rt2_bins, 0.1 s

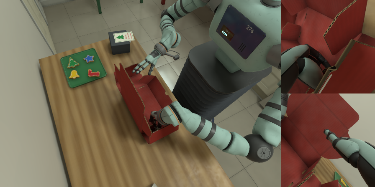R 423 -120 115, 50 14 -85, 82 22 52, 28, tips 58 78 67, 22 117 86, 4 119 94. L 493 124 33, 31 32 -89, 0 94 33, 0, tips 15 -32 91, 16 -45 91, 6 -37 53. Base. Camera 680 285 759, -25 -41 -87, -89 44 5

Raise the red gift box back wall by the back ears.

0 128 128 128 128 128 128 182 127 129 127 128 128 128 128 129 126 128 128 128 128 128 128 255 128 128 128 128 128 128 128 128 128 128 128 128
